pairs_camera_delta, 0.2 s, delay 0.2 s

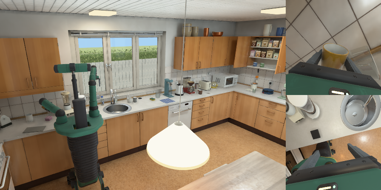R -672 -126 2592, 1 95 30, 88 -15 44, 110. L -1458 162 2747, -64 -14 76, 56 59 58, 78. Base. Camera 1161, -1 -95 -30

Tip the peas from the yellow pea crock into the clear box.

R: position x=+0 y=+0 z=+0 | L: position x=+2 y=-2 z=-1 rotation rx=+0.0 ry=+0.0 rz=+0.1 grip=-12 | base forward=+0 left=+0 turn_left=+0.0
